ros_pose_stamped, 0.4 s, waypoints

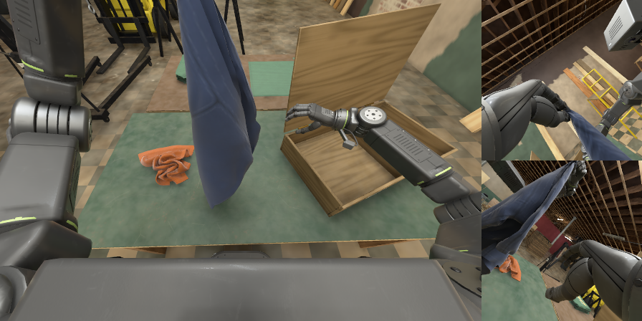R 524 -179 301, 22 67 -70, 23 67 71, 52, tips 13 7 105, 18 72 105, 3 72 105, -11 72 102, -23 75 92. L 416 59 660, -24 -73 -64, 19 61 -77, 0, tips 12 -33 105, 18 -43 106, 3 -42 107, -10 -38 102, -23 -39 92. Base. Head 0 56. Camera 126 -1 681, 56 0 -83, 0 -100 0
right_pose: {position: {x: 0.5241, y: -0.1788, z: 0.3005}, orientation: {x: 0.149, y: 0.911, z: 0.380, w: 0.060}}
right_gripper: {position: 0.0523}
right_thumb: {thumb_x: 0.0128, thumb_y: 0.0069, thumb_z: 0.1047}
right_index: {index_x: 0.0181, index_y: 0.0717, index_z: 0.1051}
right_middle: {middle_x: 0.0034, middle_y: 0.0718, middle_z: 0.1051}
right_ring: {ring_x: -0.0107, ring_y: 0.0722, ring_z: 0.1021}
right_little: {little_x: -0.0232, little_y: 0.0749, little_z: 0.0918}
left_pose: {position: {x: 0.4155, y: 0.0591, z: 0.6596}, orientation: {x: -0.139, y: -0.895, z: 0.419, w: 0.069}}
left_gripper: {position: 0.0000}
left_thumb: {thumb_x: 0.0118, thumb_y: -0.0326, thumb_z: 0.1047}
left_index: {index_x: 0.0182, index_y: -0.0428, index_z: 0.1057}
left_middle: {middle_x: 0.0027, middle_y: -0.0420, middle_z: 0.1068}
left_ring: {ring_x: -0.0104, ring_y: -0.0379, ring_z: 0.1021}
left_little: {little_x: -0.0228, little_y: -0.0394, little_z: 0.0919}
base: {forward: 0.0000, left: 0.0000, turn_left: 0.000}
head: {pan: -0.001, tilt: 0.977}

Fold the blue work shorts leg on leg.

right_pose: {position: {x: 0.5257, y: -0.1754, z: 0.3012}, orientation: {x: 0.115, y: 0.917, z: 0.378, w: 0.045}}
right_gripper: {position: 0.0524}
right_thumb: {thumb_x: 0.0129, thumb_y: 0.0069, thumb_z: 0.1047}
right_index: {index_x: 0.0181, index_y: 0.0719, index_z: 0.1051}
right_middle: {middle_x: 0.0035, middle_y: 0.0720, middle_z: 0.1051}
right_ring: {ring_x: -0.0107, ring_y: 0.0724, ring_z: 0.1021}
right_little: {little_x: -0.0233, little_y: 0.0755, little_z: 0.0919}
left_pose: {position: {x: 0.4013, y: 0.0563, z: 0.6621}, orientation: {x: -0.211, y: -0.877, z: 0.418, w: 0.104}}
left_thumb: {thumb_x: 0.0213, thumb_y: -0.0789, thumb_z: 0.0701}
left_index: {index_x: 0.0147, index_y: -0.0163, index_z: 0.0897}
left_middle: {middle_x: 0.0052, middle_y: -0.0249, middle_z: 0.0963}
left_little: {little_x: -0.0229, little_y: -0.0401, little_z: 0.0919}
base: {forward: 0.0000, left: -0.0002, turn_left: 0.000}
